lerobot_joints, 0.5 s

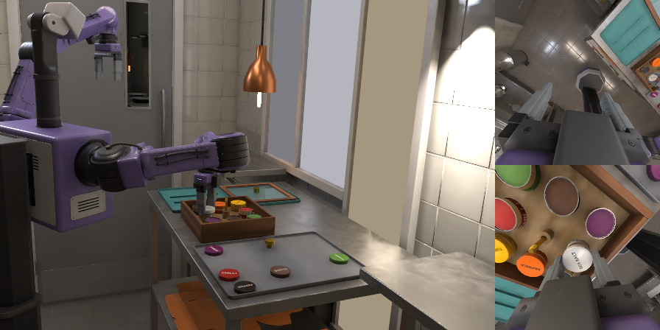R joints 108 54 69 111 69 97 -75, 471 -213 72, 0 0 -100, -99 -17 0, 54. L joints 160 5 -4 51 51 -141 48, 499 309 472, 0 0 -100, 0 -100 0, 94. Torso joints 765. Base. Camera -670 -1158 561, 80 55 -22, 57 -82 4
{"right_j1.pos": 108.3, "right_j2.pos": 54.3, "right_j3.pos": 69.0, "right_j4.pos": 111.3, "right_j5.pos": 68.7, "right_j6.pos": 96.7, "right_j7.pos": -74.6, "right_grip.pos": 57, "left_j1.pos": 160.4, "left_j2.pos": 4.6, "left_j3.pos": -4.5, "left_j4.pos": 50.8, "left_j5.pos": 51.4, "left_j6.pos": -140.6, "left_j7.pos": 47.7, "left_grip.pos": 100, "t1.pos": 765.3, "forward.pos": 0.0, "left.pos": 0.0, "turn_left.pos": 0.0}

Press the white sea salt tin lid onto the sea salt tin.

{"right_j1.pos": 105.5, "right_j2.pos": 54.1, "right_j3.pos": 68.0, "right_j4.pos": 110.9, "right_j5.pos": 67.7, "right_j6.pos": 93.2, "right_j7.pos": -73.0, "right_grip.pos": 48, "left_j1.pos": 159.9, "left_j2.pos": 4.5, "left_j3.pos": -4.4, "left_j4.pos": 50.2, "left_j5.pos": 51.8, "left_j6.pos": -141.0, "left_j7.pos": 48.0, "left_grip.pos": 100, "t1.pos": 765.0, "forward.pos": 0.1, "left.pos": 0.0, "turn_left.pos": 0.0}
